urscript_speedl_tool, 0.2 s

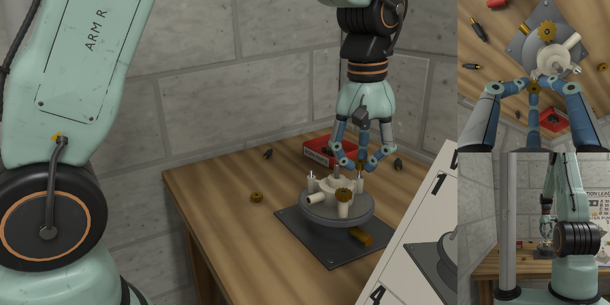R 207 299 558, 0 100 0, -60 0 80, 19, tips 0 -16 146, 15 9 146, -17 9 146. Base. Camera 421, -4 42 91, 100 9 0

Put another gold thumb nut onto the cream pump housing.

speedl(in_tool([0.000, -0.002, 0.019, 0.00, 0.00, 0.00]), a=5)
rq_move(248)
set_thumb([0.000, 0.000, 0.000])
set_index([0.000, 0.000, 0.000])
set_middle([0.000, 0.000, 0.000])
set_base([0.000, 0.000, 0.00])
